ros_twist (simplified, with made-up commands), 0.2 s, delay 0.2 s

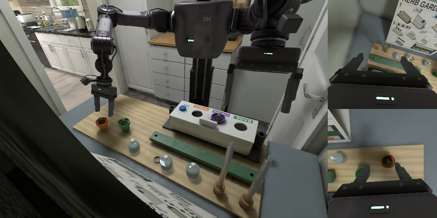R 606 -336 119, 36 -6 -93, -16 -99 0, 74. L 698 229 326, 45 1 -89, 1 -100 0, 110. Base. Camera 1050 148 549, -74 -31 -60, -34 94 -6

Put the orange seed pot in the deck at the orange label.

right_twist: {linear: {x: 0.005, y: -0.023, z: -0.006}, angular: {x: 0.01, y: 0.01, z: -0.02}}
right_gripper: {position: 0.074}
left_twist: {linear: {x: 0.001, y: 0.002, z: -0.001}, angular: {x: 0.00, y: 0.00, z: 0.00}}
left_gripper: {position: 0.110}
cmd_vel: {linear: {x: 0.000, y: 0.000}, angular: {z: 0.00}}
